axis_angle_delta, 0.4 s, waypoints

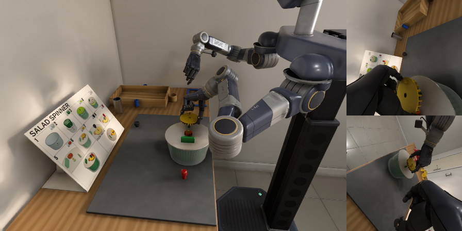R 457 -210 235, 43 6 -90, -17 99 -1, 26, tips 15 19 125, 15 75 125, 6 43 74, -10 40 66, -21 39 59. L 435 75 174, 26 34 -90, -81 59 -1, 54, tips 15 1 124, 15 -91 125, 6 -45 63, -10 -43 56, -22 -42 50. Base. Camera 408 833 637, 11 -85 -51, -99 -12 -2

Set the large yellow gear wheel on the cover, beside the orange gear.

right position: 0.0 0.0 0.0; gripper: 2.6; thumb: 0.0 0.0 0.0; index: 0.1 0.0 0.0; middle: 0.0 0.0 0.0; ring: 0.0 0.0 -0.1; little: 0.0 0.0 0.0
left position: 0.1 0.1 -0.7; rotation: 0.52 0.85 -0.03 0.8; gripper: 3.9; thumb: 0.0 -1.6 0.1; index: 0.1 1.5 0.0; middle: 0.0 0.0 0.0; ring: 0.0 0.1 0.1; little: 0.0 0.0 0.0
base: 0.0 0.0 0.0
